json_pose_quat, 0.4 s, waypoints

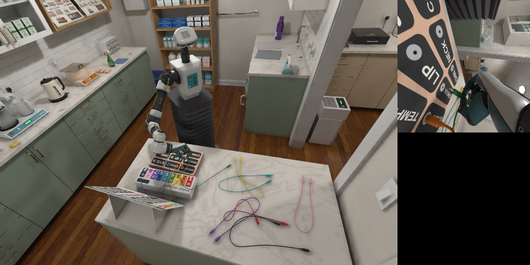R 533 -297 959, 68 40 -62, -50 87 1, 0, tips 17 39 106, 20 53 109, 6 45 63, -11 43 56, -22 42 52. Base. Camera 1292 -550 1898, -67 30 -68, 48 87 -9
{"arm": {"position": [0.533, -0.297, 0.959], "rotation": [0.422, -0.232, 0.869, 0.116], "gripper": 0.000, "thumb": [0.017, 0.039, 0.106], "index": [0.020, 0.053, 0.109], "middle": [0.006, 0.045, 0.063], "ring": [-0.011, 0.043, 0.056], "little": [-0.022, 0.042, 0.052]}, "base": [0.000, 0.000, 0.000]}

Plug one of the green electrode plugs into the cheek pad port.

{"arm": {"position": [0.533, -0.298, 0.960], "thumb": [0.019, 0.051, 0.099], "index": [0.021, 0.041, 0.100], "ring": [-0.010, 0.043, 0.056]}}
